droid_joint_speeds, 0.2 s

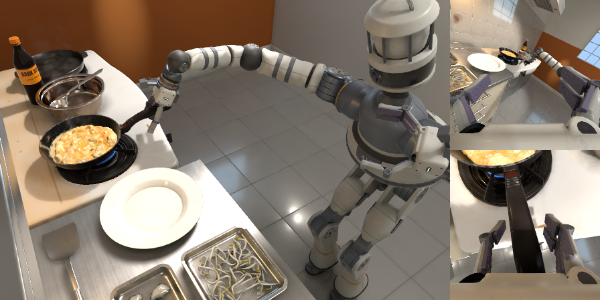R joints 132 58 84 62 84 73 22, 599 -487 39, 48 -12 -87, -28 -96 -2, 73. L joints 167 90 83 144 123 28 30, 315 111 270, 50 -86 -7, -78 -48 41, 120. Torso joints 354. Camera 872 426 737, -39 -63 -67, -85 53 0

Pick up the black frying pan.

[-0.08, -0.09, -0.02, -0.17, 0.05, -0.04, -0.08, 0.40, 0.00, 0.00, 0.00, 0.00, 0.00, 0.00, 0.00, 0.00, 0.000]
